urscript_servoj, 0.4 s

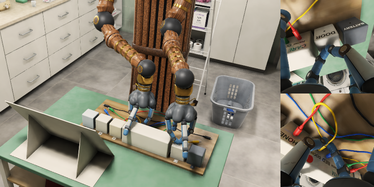R joints 10 24 -66 73 11 -78 -27, 598 64 909, 20 -3 -98, 16 99 0, 2, tips 0 -9 179, 151 0 153, 0 13 180, -141 0 160. L joints -45 27 70 79 -25 -76 -91, 706 277 955, 20 8 -98, -36 93 1, 0, tips 0 6 178, 116 0 177, -1 -6 178, -116 0 177. Torso joints 695. Camera 1743 361 1854, -81 -21 -55, -28 96 5
servoj([0.1758, 0.4105, -1.1543, 1.2820, 0.1980, -1.3665, -0.4743]) # right
rq_move(252) # right
set_thumb([0.000, -0.009, 0.179]) # right
set_index([0.151, 0.000, 0.153]) # right
set_middle([0.000, 0.013, 0.180]) # right
set_ring([-0.141, 0.000, 0.160]) # right
servoj([-0.7896, 0.4674, 1.2230, 1.3725, -0.4374, -1.3230, -1.5913]) # left
rq_move(255) # left
set_thumb([0.000, 0.006, 0.178]) # left
set_index([0.116, 0.000, 0.177]) # left
set_middle([-0.001, -0.006, 0.178]) # left
set_ring([-0.116, 0.000, 0.177]) # left
set_torso([0.695])

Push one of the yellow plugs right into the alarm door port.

servoj([0.1737, 0.4129, -1.1532, 1.2796, 0.2002, -1.3664, -0.4741]) # right
rq_move(255) # right
set_thumb([0.000, 0.001, 0.172]) # right
set_middle([-0.001, -0.002, 0.172]) # right
servoj([-0.7796, 0.4683, 1.2230, 1.3480, -0.4367, -1.3053, -1.5913]) # left
set_thumb([0.000, -0.022, 0.157]) # left
set_middle([0.000, 0.033, 0.144]) # left
set_torso([0.694])
